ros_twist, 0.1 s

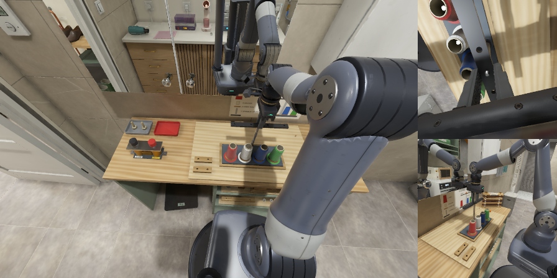R 511 59 217, 0 0 -100, 98 19 0, 21. Base. Camera 13 171 718, 58 14 -80, 23 -97 0

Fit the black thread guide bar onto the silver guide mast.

twist: {linear: {x: 0.000, y: -0.004, z: -0.013}, angular: {x: 0.00, y: 0.00, z: 0.00}}
gripper: {position: 0.032}
cmd_vel: {linear: {x: 0.000, y: 0.000}, angular: {z: 0.00}}
